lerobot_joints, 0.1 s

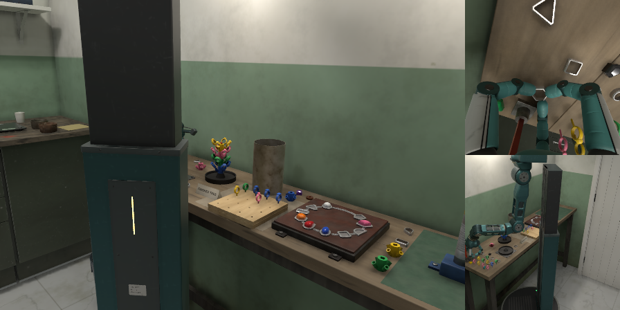R joints -16 0 98 -34 -76 -121, 421 38 856, 0 0 -100, -75 66 0, 20, tips 0 -21 136, 12 7 136, -17 10 136. Torso joints 791. Base. Camera -918 -278 1254, 96 5 -27, 6 -100 3
{"j1.pos": -16.3, "j2.pos": 0.0, "j3.pos": 98.4, "j4.pos": -33.6, "j5.pos": -76.5, "j6.pos": -121.0, "grip.pos": 14, "thumb_x.pos": 0.0, "thumb_y.pos": -21.2, "thumb_z.pos": 136.4, "index_x.pos": 11.9, "index_y.pos": 6.9, "index_z.pos": 136.0, "middle_x.pos": -17.5, "middle_y.pos": 10.1, "middle_z.pos": 136.4, "t1.pos": 790.5, "forward.pos": 0.0, "left.pos": 0.0, "turn_left.pos": 0.0}

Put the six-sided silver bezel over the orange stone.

{"j1.pos": -15.6, "j2.pos": 0.0, "j3.pos": 104.9, "j4.pos": -34.7, "j5.pos": -84.6, "j6.pos": -121.0, "grip.pos": 3, "thumb_x.pos": 0.0, "thumb_y.pos": -19.1, "thumb_z.pos": 135.3, "index_x.pos": 10.5, "index_y.pos": 6.2, "index_z.pos": 134.4, "middle_x.pos": -14.1, "middle_y.pos": 8.0, "middle_z.pos": 134.7, "t1.pos": 790.6, "forward.pos": -0.2, "left.pos": 0.0, "turn_left.pos": 0.0}
